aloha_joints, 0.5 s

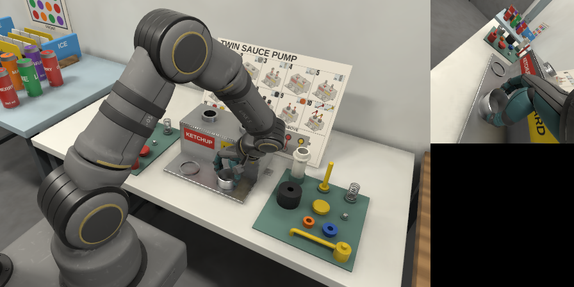R joints 17 34 -7 110 54 54 -134, 437 -51 33, 0 0 -100, 34 94 0, 46, tips 13 9 104, 20 67 105, 5 67 105. Torso joints 536. Base. Camera -136 -322 616, 70 38 -60, 49 -87 2
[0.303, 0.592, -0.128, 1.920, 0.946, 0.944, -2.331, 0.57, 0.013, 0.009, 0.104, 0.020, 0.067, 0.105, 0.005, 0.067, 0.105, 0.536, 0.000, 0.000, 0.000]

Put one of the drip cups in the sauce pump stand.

[0.302, 0.591, -0.128, 1.920, 0.946, 0.943, -2.331, 0.76, 0.013, 0.003, 0.104, 0.020, 0.076, 0.105, 0.005, 0.076, 0.106, 0.536, 0.000, 0.000, 0.000]
